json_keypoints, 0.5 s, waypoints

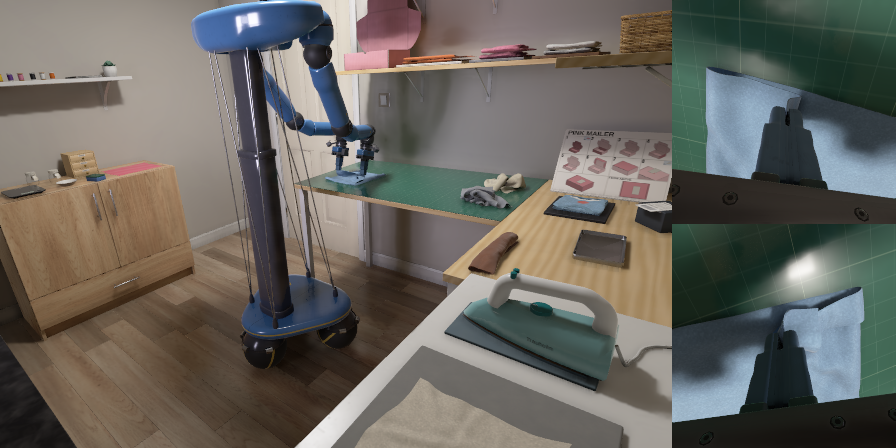R 512 -96 852, -23 1 -97, -97 8 23, 3. L 530 97 851, -23 2 -97, 97 -8 -23, 2. Base. Camera -1194 -1401 1380, 70 62 -36, 65 -76 -6
{"right": {"points": [540.4, -97.9, 968.5, 523.3, -97.3, 849.2, 501.4, -95.5, 854.5]}, "left": {"points": [557.5, 94.8, 968.1, 540.3, 96.2, 848.9, 519.1, 97.9, 854.0]}, "base": [0.0, 0.0, 0.000]}

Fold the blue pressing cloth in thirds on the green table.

{"right": {"points": [549.5, -98.9, 956.2, 533.6, -98.3, 836.6, 509.7, -96.4, 842.4]}, "left": {"points": [566.5, 94.3, 955.8, 549.3, 95.6, 836.6, 528.4, 97.3, 841.6]}, "base": [0.0, 0.1, 0.000]}
